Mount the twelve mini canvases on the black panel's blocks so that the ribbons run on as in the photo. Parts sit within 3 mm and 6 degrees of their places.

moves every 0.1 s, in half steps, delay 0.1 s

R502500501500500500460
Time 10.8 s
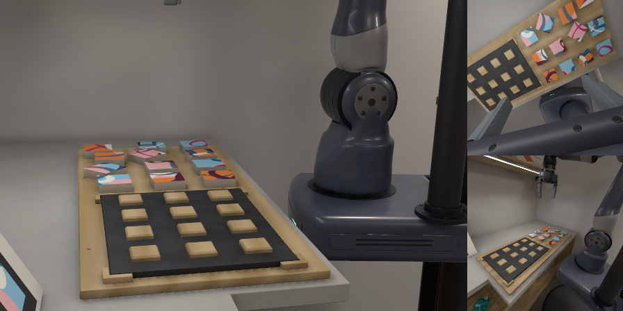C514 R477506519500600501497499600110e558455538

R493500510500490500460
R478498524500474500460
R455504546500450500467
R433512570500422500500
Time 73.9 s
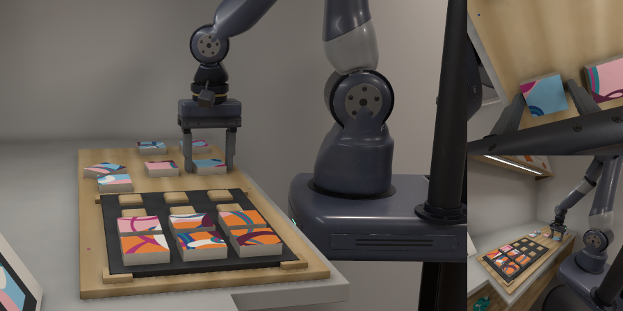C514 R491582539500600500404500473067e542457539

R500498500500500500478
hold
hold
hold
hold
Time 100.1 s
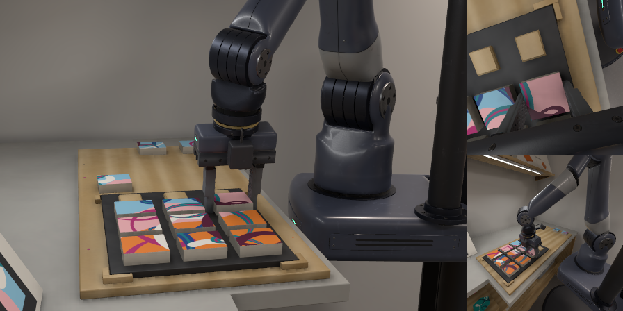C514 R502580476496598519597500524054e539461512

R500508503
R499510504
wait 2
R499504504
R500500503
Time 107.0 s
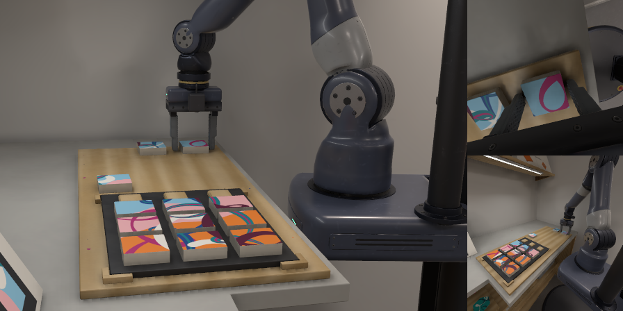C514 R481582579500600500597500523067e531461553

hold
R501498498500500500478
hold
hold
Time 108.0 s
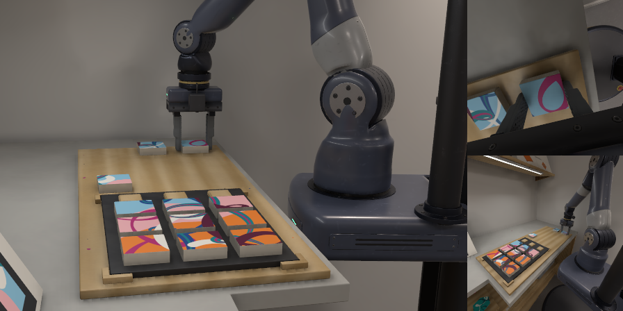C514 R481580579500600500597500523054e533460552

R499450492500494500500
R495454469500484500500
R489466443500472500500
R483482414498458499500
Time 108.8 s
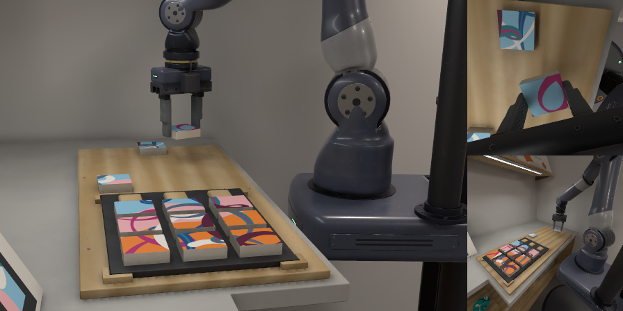C514 R476569553500600501578499563054e540457541

R475502364497434500500
R475502364497434500500
R475502366498436499500
R474504365498434499500
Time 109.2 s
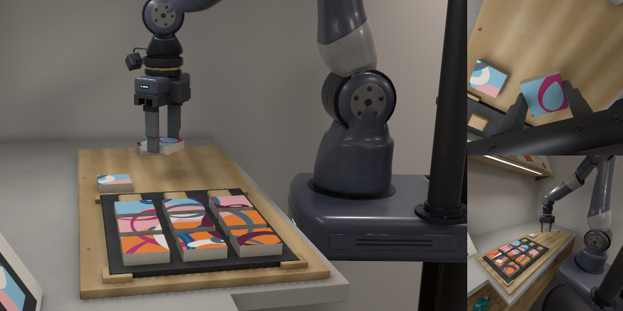C514 R470569520500600501534499594054e533459532

R474508368497436500500
R480512384497444500500
R482514401497452500500
R486512431497466500500
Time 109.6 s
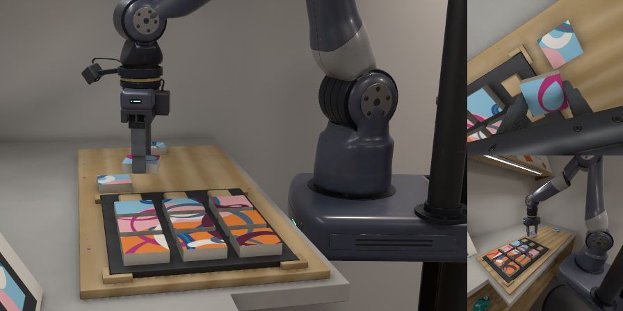C514 R465571493500600501489499599054e525463521

R492510460498480499500
R496506482498490499500
hold
hold
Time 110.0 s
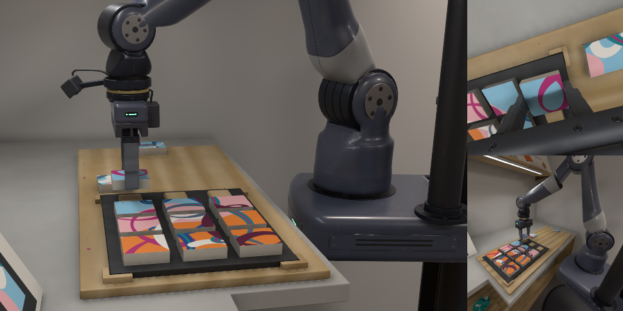C514 R463573485500600500476500597054e522465518

hold
R502498501
hold
R503498502
R502498504
hold
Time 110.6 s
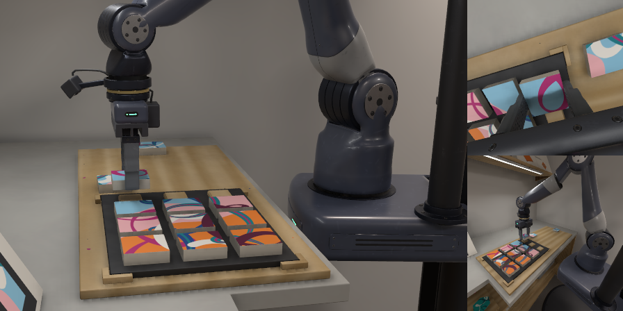C514 R464573485500600500476500597054e523465518

hold
hold
R502506501
R503514500
R501520498
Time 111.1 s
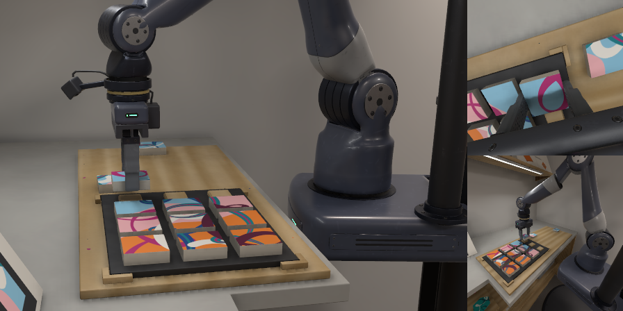C514 R464574485500600500476500597054e522465518

R500520500
R502520501
R502516501
R502512501
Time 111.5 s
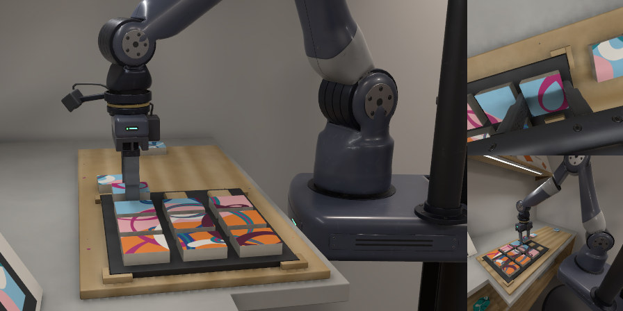C514 R464579485500600500476500597054e520467516

R502508501
hold
R500502503
hold
hold
R502498501
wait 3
R500500503500500500510
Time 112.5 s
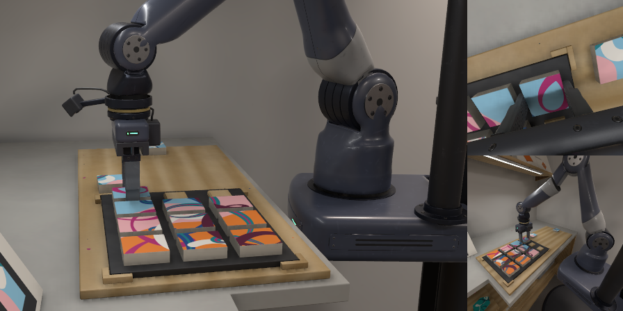C514 R464580485500600500476500597054e519467516

R500500503500500500506
hold
hold
R500494500
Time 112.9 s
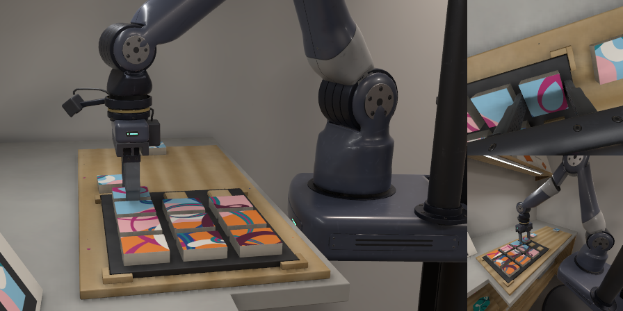C514 R464580485500600500476500597060e519467516

R500486500
R500476503
R501464508500502500500
R502460521500510500507
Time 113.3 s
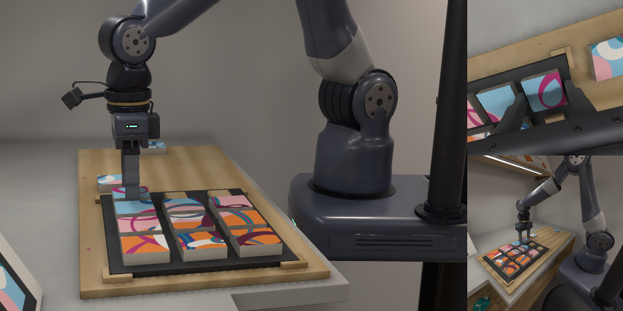C514 R463576485500600500476500597060e521466517

R501466547500524500500
R497478579500538500500
R494488611500554500500
R495494634500566500500
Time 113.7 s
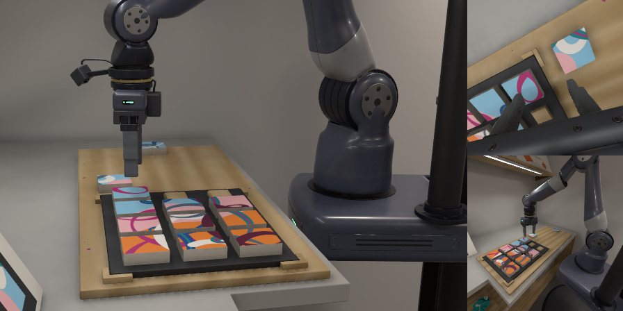C514 R463570501500600500504500600067e526462526

R495498644500572500500
R495500644502572501500
R493500643503572500500
R493500643503572500500
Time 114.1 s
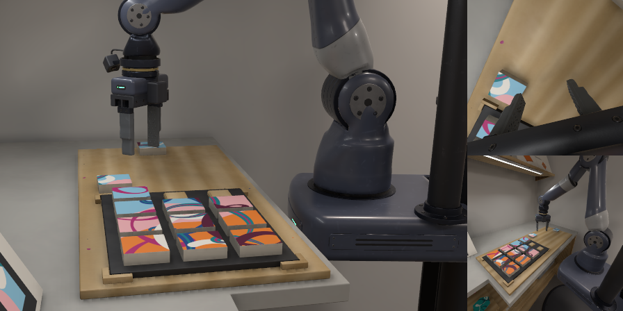C514 R462570533500600499556501583067e528460537

R492504645503570500500
R493510643502570501500
R495512630500564500500
R496512608501554498500
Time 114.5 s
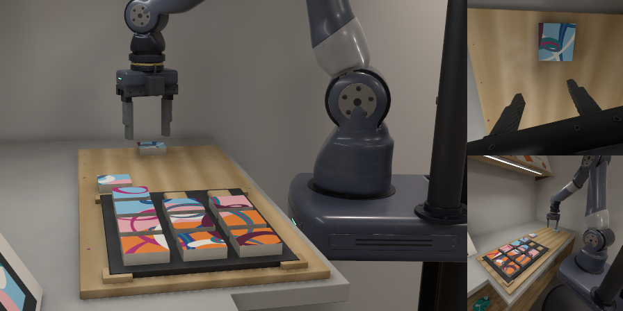C514 R460571563500600499590501544067e525462547

R498512575503538500500
R497510545503522500500
R499504519
hold
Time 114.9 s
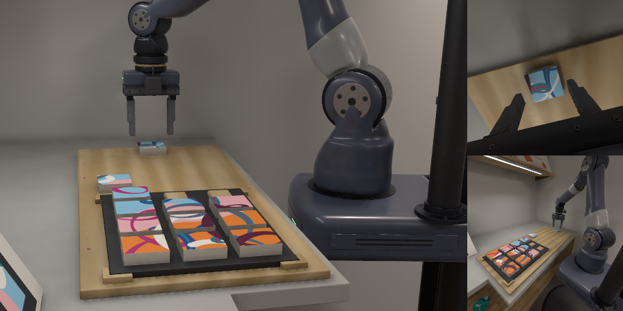C514 R460573574500600500596500526067e522464552

hold
hold
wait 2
R500500497
hold
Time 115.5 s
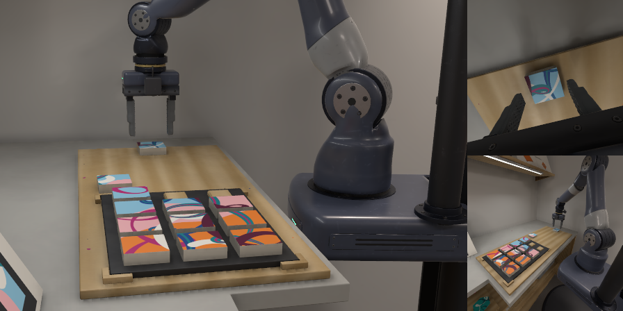C514 R460573574500600500596500527067e522464551

hold
hold
R502506501
R502514501
R502522501
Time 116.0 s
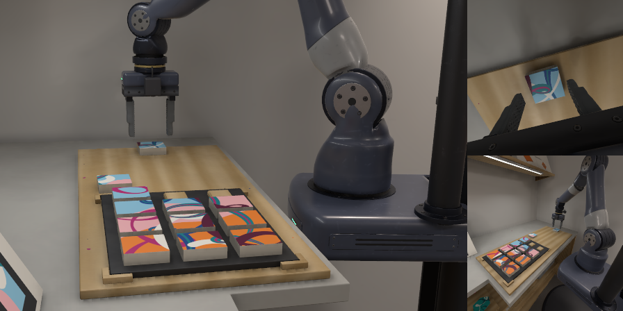C514 R460574574500600500596500527067e522464551

R502526501
R503524500
R501520498
R500516500
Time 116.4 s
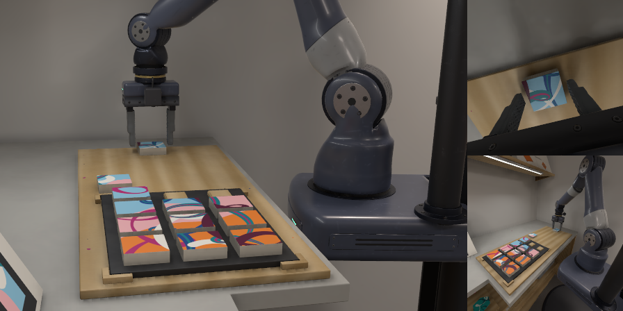C514 R460580574500600500596500527067e518466553

R502512501
R502506501
hold
hold
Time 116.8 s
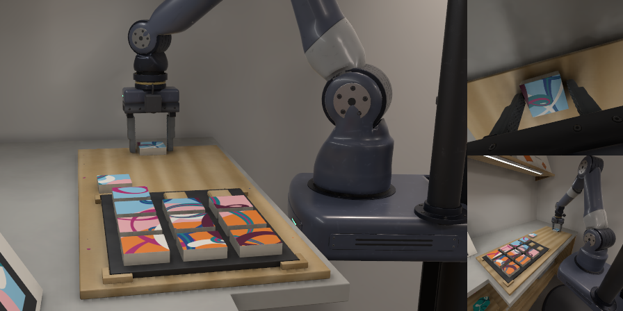C514 R460582574500600500596500527067e517466553

R500498500500500500478
hold
hold
hold
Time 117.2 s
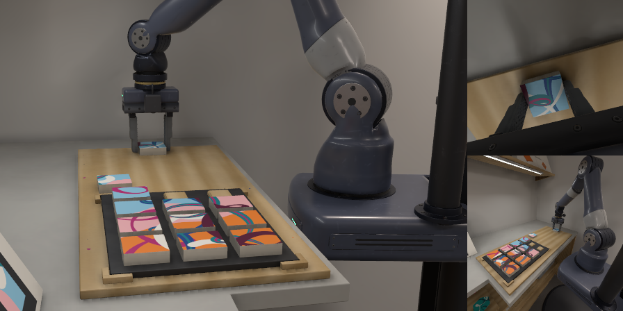C514 R460582574500600500596500527055e517466553

hold
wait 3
R503486500
R503472500
R501458498
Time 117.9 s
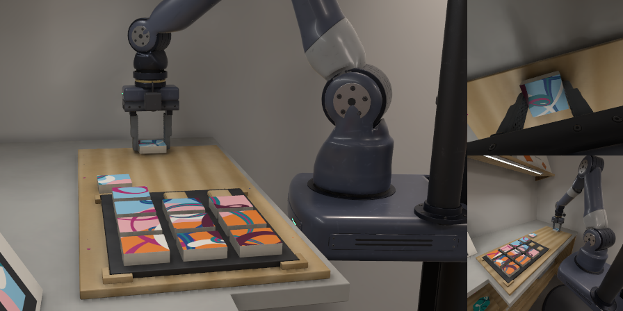C514 R460579574500600500596500527054e519465552

R502450494500494500500
R506456482500480500500
R509466467499464502500
R513480448500444500500
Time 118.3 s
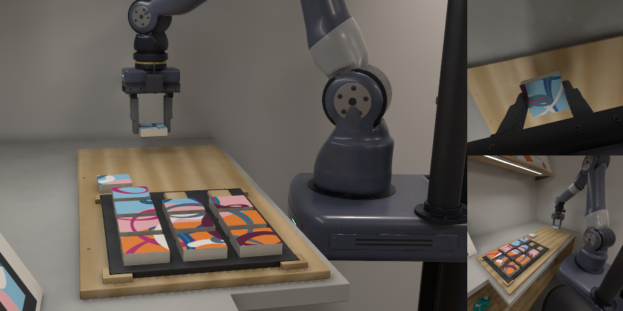C514 R461570570500600500591500540054e525462549

R519492430500426500500
R522498415500410500500
R525500407499402502500
R524500404497400500500
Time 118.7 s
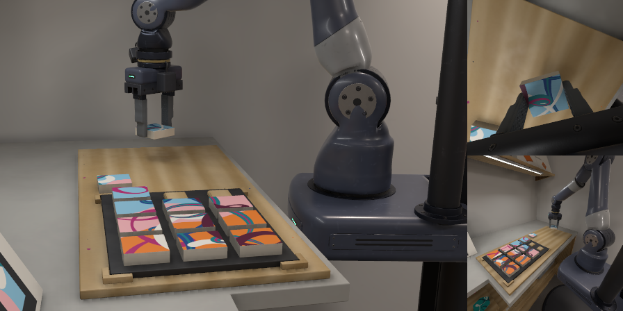C514 R465569552500600501548500587054e531459542

R526500403498396499500
R527500401500394500500
R526498403498394499500
R524498401498394499500
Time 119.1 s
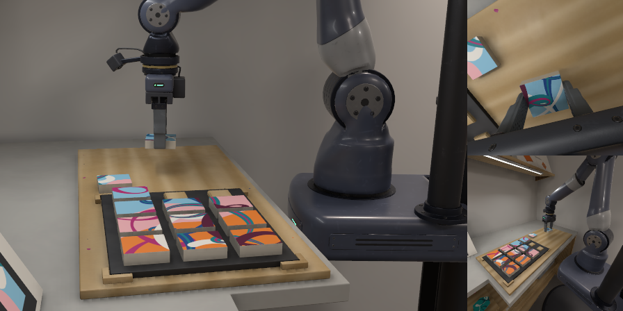C514 R470569530500600501471499596054e535458536

R524500401497396500500
R527500401497396500500
R524500404498398499500
R523502406498400499500
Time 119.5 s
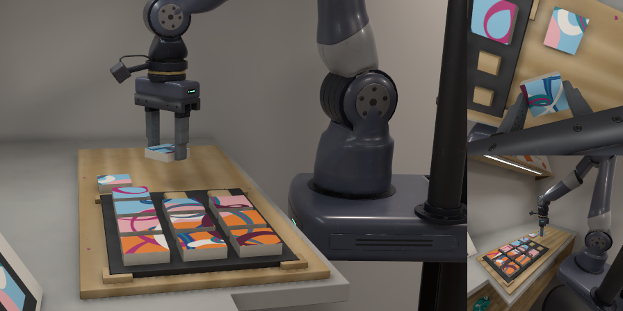C514 R476569509500600501412500547054e537458530

R521506412498406499500
R518510427497420500500
R515512442497438500500
R511512461498458499500
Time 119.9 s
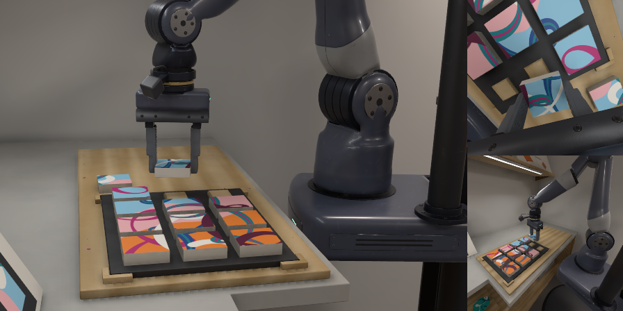C514 R480572492500600500401500487054e536459525

R506508477500474500500
R503504490500488500500
hold
hold
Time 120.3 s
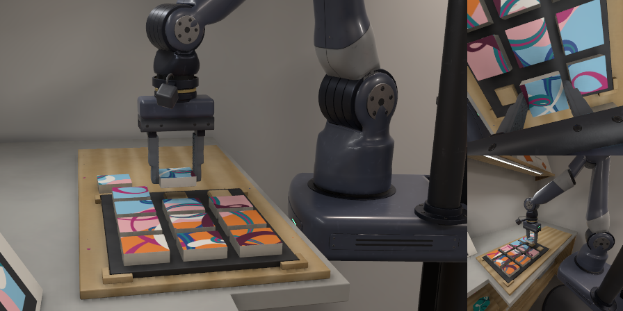C514 R481573489500600500403500475054e534460523

R500500503
hold
R502506501
R502514501
R503520502
R502522504
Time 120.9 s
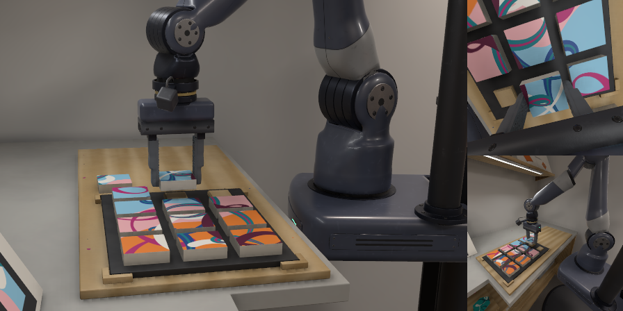C514 R481575489500600500403500475054e533460522

R500520503
R500516500
R500512500
R502510501
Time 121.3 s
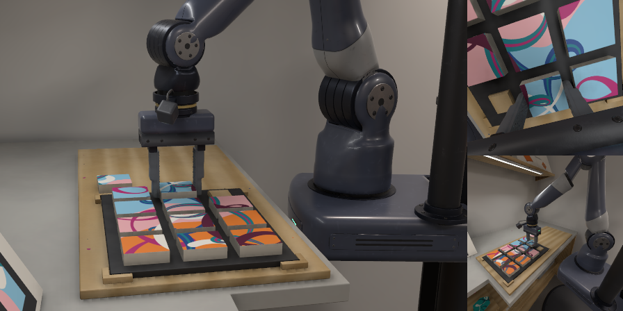C514 R481579489500600500403500475054e531461520

hold
hold
R502500501500500500500
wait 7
R502500501500500500510
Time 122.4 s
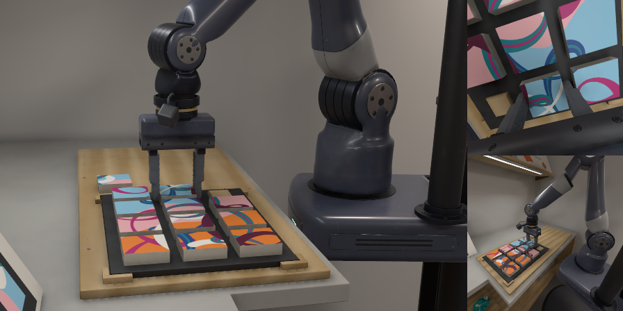C514 R481580489499600500403500476054e531461520

R502500501500500500506
hold
R499498502
R499496502
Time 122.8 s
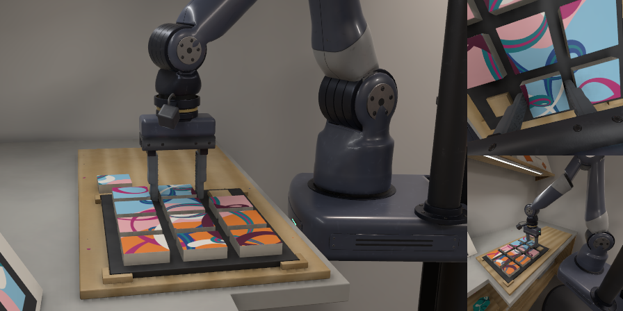C514 R481580489499600501403500476060e531461520

R500490503
R500480503498500499500
R495468506
R481460516500500500507
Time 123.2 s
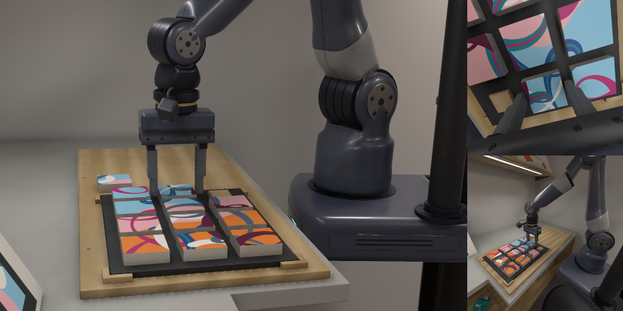C514 R480576489500600500403500475060e533460522

R450466538
R421482559500498500500
R405498570
R408510569500498500500
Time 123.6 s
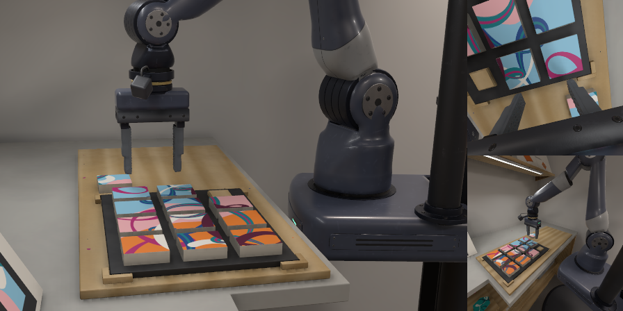C514 R465571500500600500403500475067e527462525

R422512560
R444508544
R471504523
hold
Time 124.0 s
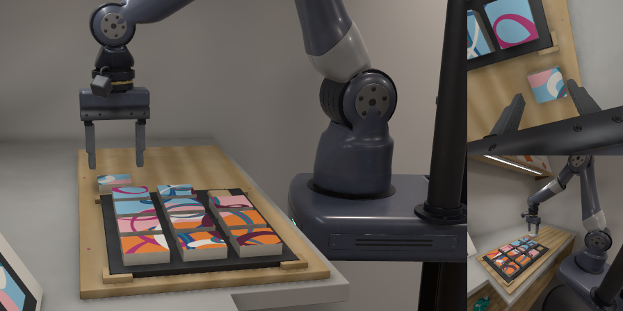C514 R453573510501600500403501474067e518465527

hold
hold
hold
R501506498
R501514496
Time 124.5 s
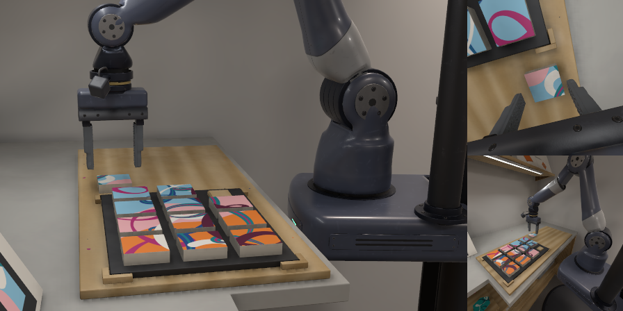C514 R453574510500600500403500474067e518466527

R502522497
R503526500
R502524501
R500520500
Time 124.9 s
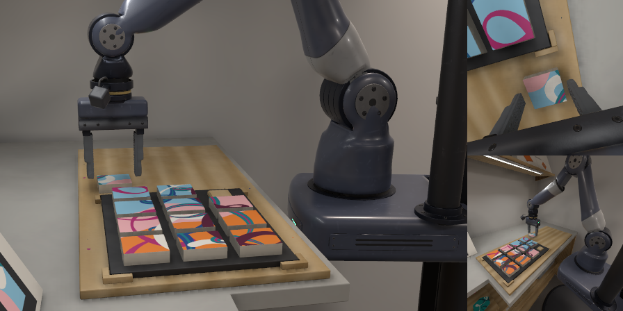C514 R453579509500600500403500474067e515467526

R502516501
R502512501
hold
R502500501
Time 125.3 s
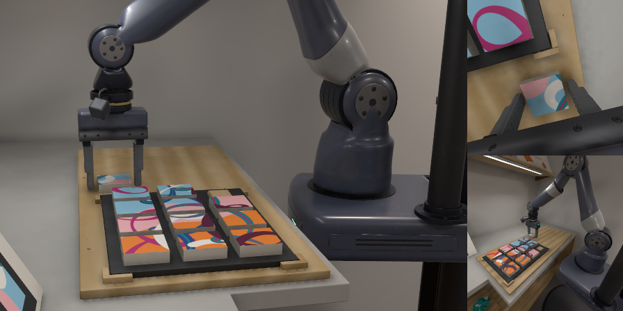C514 R453582509500600500403500474067e513468526

R502500501500498500478
hold
hold
hold
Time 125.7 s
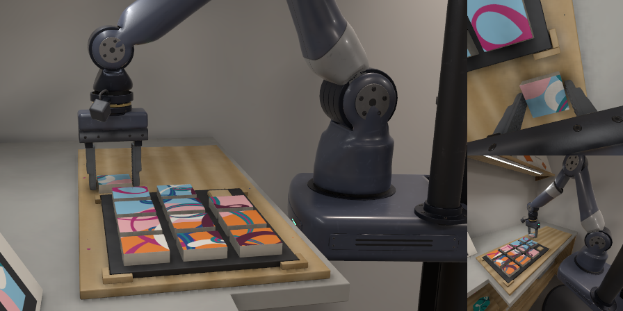C514 R453582509500600500404500473055e513468526

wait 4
R500498503
hold
hold
R502498501
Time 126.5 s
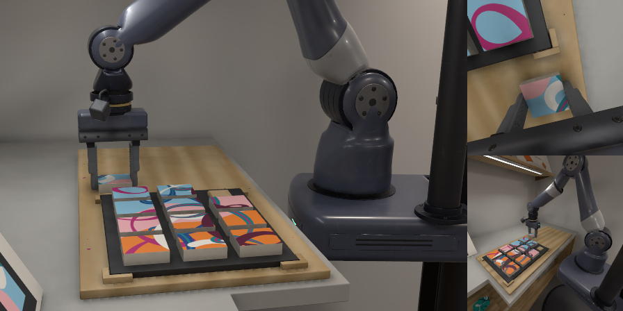C514 R453582509500600500404500473054e513468526

hold
R502496501
R502486501
R502474501
R507460500
R518452496
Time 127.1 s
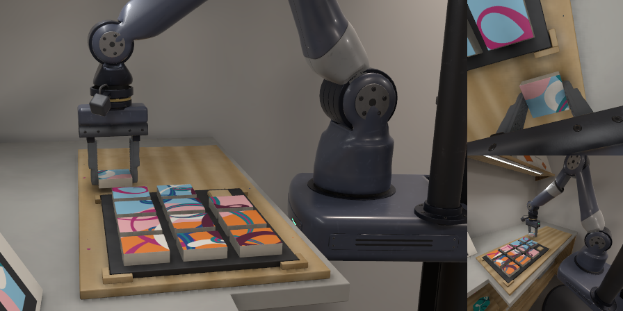C514 R453578509500600500404500473054e517466527

R552456483500502500500
R588466470
R611484462
R622500460
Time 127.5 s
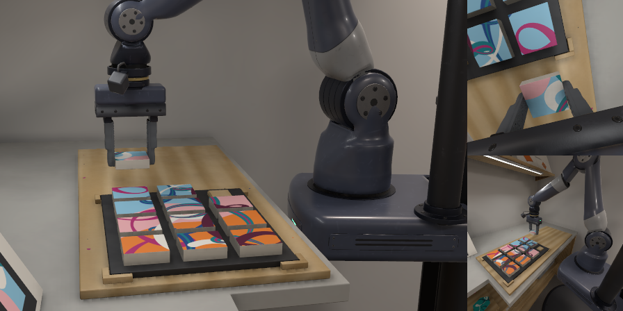C514 R466570504499600500403500474054e531460527

R625510459498502499500
R620512460
R595510467
R565508478
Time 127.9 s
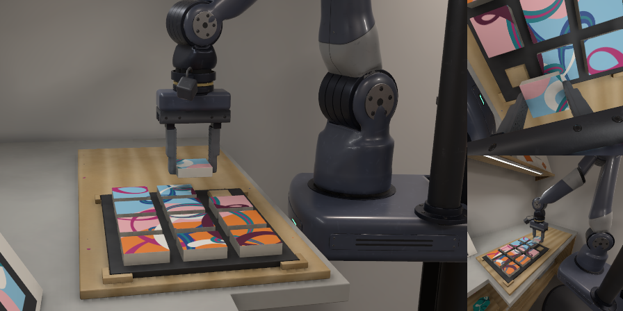C514 R492572495499600500403499475054e545456529

R534506490
hold
hold
hold
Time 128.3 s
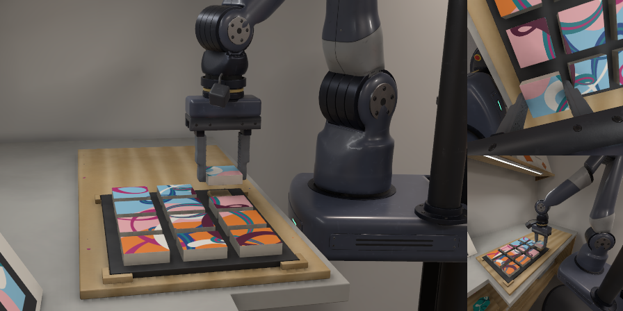C514 R498573493500600500403500475054e547456529

hold
hold
R500500500
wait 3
R499506502500502500500
R499514502
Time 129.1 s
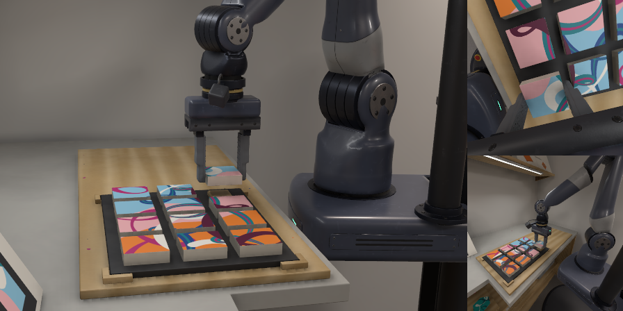C514 R498573493500600500403500475054e547456529

R500520500
R502522501
R500520503
R499516502
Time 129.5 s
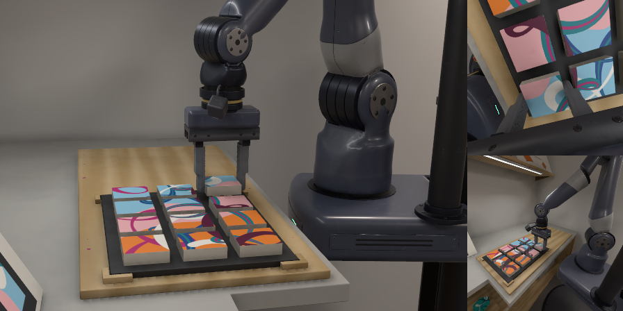C514 R498578493500600500403500476054e544457527

R500512500
R502508501
hold
hold
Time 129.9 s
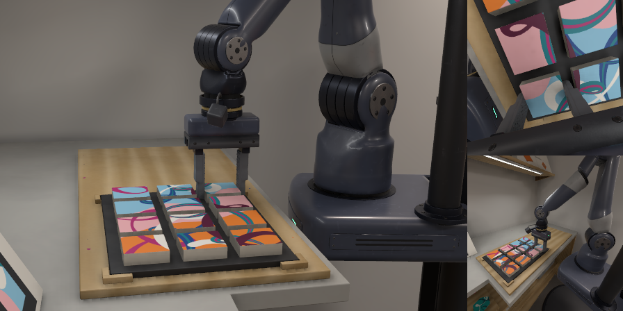C514 R498580493500600500403500476054e542457525

R499502502500500500510
R499502502500500500506
hold
R502500501
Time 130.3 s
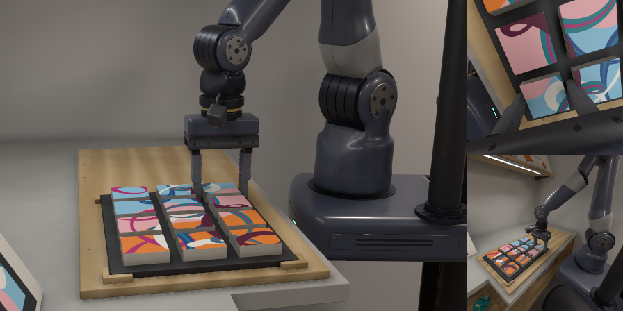C514 R498580493500600500403500476061e541458525

R502498501
R502488501
R500476503
R499460504
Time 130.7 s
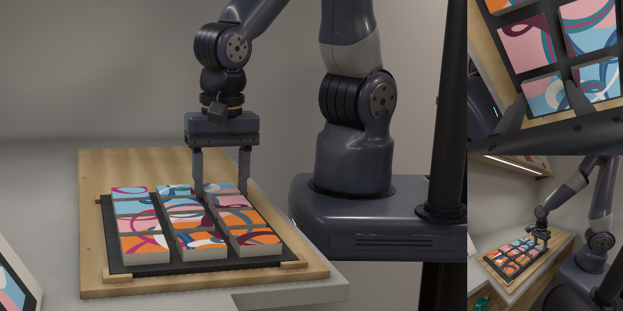C514 R498578493500600500403500476060e543457527

R497448510500500500520
R494438525
R490436542
R484438563
